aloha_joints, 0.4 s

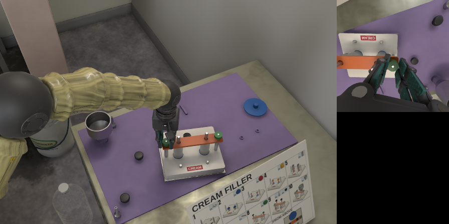R joints 144 5 3 96 -8 -48 146, 788 -238 145, 1 1 -100, -63 78 0, 24. Torso joints 519. Base. Camera 306 -736 1132, 45 45 -77, 71 -70 0
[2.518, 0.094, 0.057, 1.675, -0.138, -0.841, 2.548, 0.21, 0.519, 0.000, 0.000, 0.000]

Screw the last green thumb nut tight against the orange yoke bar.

[2.515, 0.090, 0.056, 1.669, -0.141, -0.851, 2.546, 0.31, 0.520, 0.000, 0.000, 0.000]
